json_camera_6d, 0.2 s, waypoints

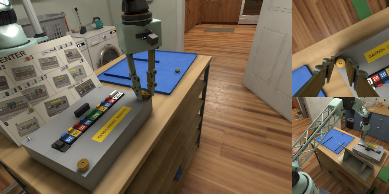R -4 -23 633, 9 83 55, -90 30 -32, 35. Base. Camera 1312, -9 -83 -55
{"arm": {"position": [-0.004, -0.023, 0.633], "rotation": [0.431, 0.468, -0.771, -0.898, 0.305, -0.317], "gripper": 0.035}, "base": [0.000, 0.000, 0.000]}

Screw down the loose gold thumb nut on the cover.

{"arm": {"position": [-0.004, -0.023, 0.633], "rotation": [0.430, 0.469, -0.772, -0.899, 0.304, -0.316], "gripper": 0.000}, "base": [0.000, 0.000, 0.000]}
